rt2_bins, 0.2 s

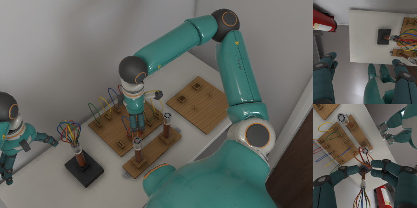R 351 -96 299, 3 1 -100, -84 54 -2, 24, tips 0 -22 129, 12 20 130, -12 20 131. L 430 209 353, 2 1 -100, 0 -100 -1, 126, tips 0 75 145, 12 -74 147, -12 -74 147. Base. Camera -105 275 1155, 42 -43 -80, -72 -70 0

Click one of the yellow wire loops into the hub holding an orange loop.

0 135 112 139 128 128 149 205 128 128 128 128 128 128 128 128 128 128 128 128 128 128 128 0 128 128 128 128 128 128 128 128 128 128 128 128
